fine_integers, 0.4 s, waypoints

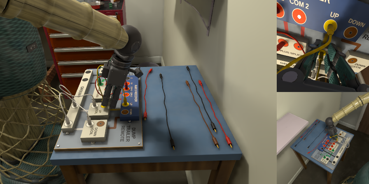R 603 -162 58, -32 -8 -94, 24 -97 0, 20. Camera 850 -690 493, -21 79 -58, 97 23 -3
60326,-16207,5835,30314,3676,-5144,2007

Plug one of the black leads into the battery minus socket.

63144,-18110,16172,31393,-39,225,2005
